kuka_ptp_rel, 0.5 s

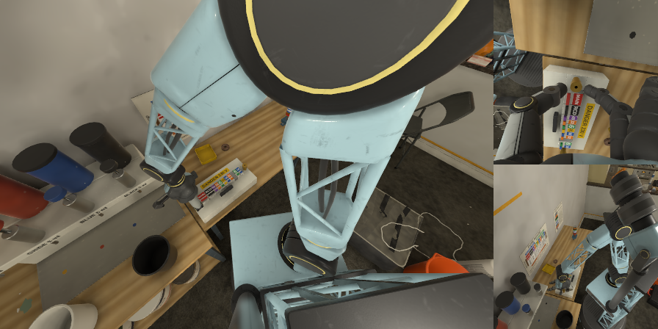R joints -56 11 4 133 -1 36 21, 289 380 111, 0 0 -100, 78 63 0, 30, tips 0 -28 176, 30 122 159, 0 25 178, -30 122 159. Torso joints 467. Camera 9 194 756, 55 -8 -83, -15 -99 0

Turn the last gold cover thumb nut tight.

PTP_REL {A1 3.14, A2 0.56, A3 3.58, A4 0.07, A5 -1.84, A6 -0.51, A7 -19.78}
GRIP(30.4)
SET_index({index_x 0.0, index_y -0.4, index_z 0.1})
